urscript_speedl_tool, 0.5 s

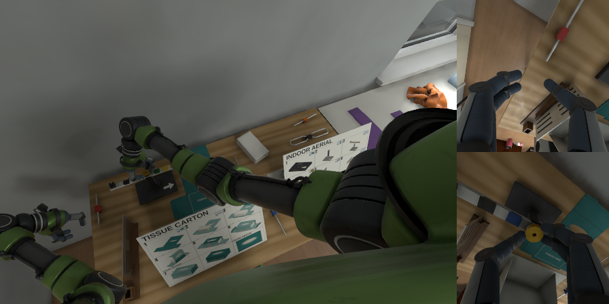R -336 774 351, 0 100 1, 50 -1 86, 22, tips 0 -19 145, 12 21 146, -12 20 146. L -571 817 142, 0 100 0, 72 0 69, 36, tips 0 27 145, 12 -26 146, -12 -26 146. Base. Camera 1708, 0 87 50, 100 0 0

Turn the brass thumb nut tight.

speedl(in_tool([0.001, 0.001, 0.000, 0.00, -0.01, 1.80]), a=5) # right
rq_move(245) # right
set_thumb([0.000, 0.009, -0.005]) # right
set_index([0.000, -0.008, -0.002]) # right
set_middle([0.000, -0.006, -0.003]) # right
speedl(in_tool([0.000, 0.000, 0.000, 0.00, 0.00, 0.00]), a=5) # left
rq_move(183) # left
set_thumb([0.000, 0.000, 0.000]) # left
set_index([0.000, 0.000, 0.000]) # left
set_middle([0.000, 0.000, 0.000]) # left
set_base([0.000, 0.000, 0.000])
